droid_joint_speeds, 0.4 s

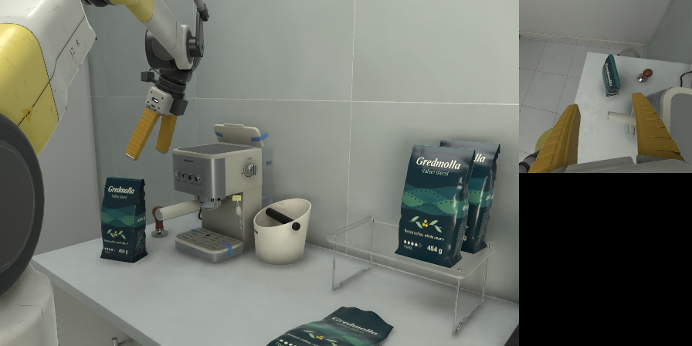R joints 6 54 102 25 83 -73, 814 30 283, 17 40 -90, 92 -40 -1, 95. Torso joints 223. Camera -223 -204 438, 98 -3 -19, -4 -100 0

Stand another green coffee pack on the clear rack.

[-0.10, 0.44, -0.13, -0.01, -0.04, 0.09, 0.15, 0.000]
